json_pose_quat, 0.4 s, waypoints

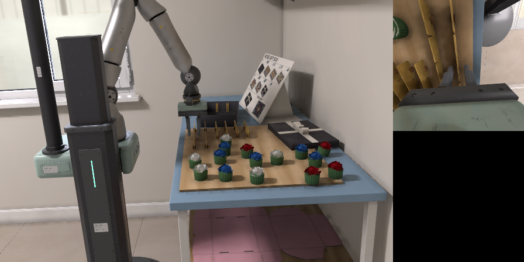R 134 -320 37, 0 0 -100, 1 100 0, 26. Camera -1297 -344 475, 96 1 -29, -1 -100 -6
{"arm": {"position": [0.134, -0.320, 0.037], "rotation": [0.001, -0.007, -1.000, 0.000], "gripper": 0.026}}

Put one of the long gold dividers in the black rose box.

{"arm": {"rotation": [0.000, 0.000, -1.000, 0.000], "gripper": 0.000}}
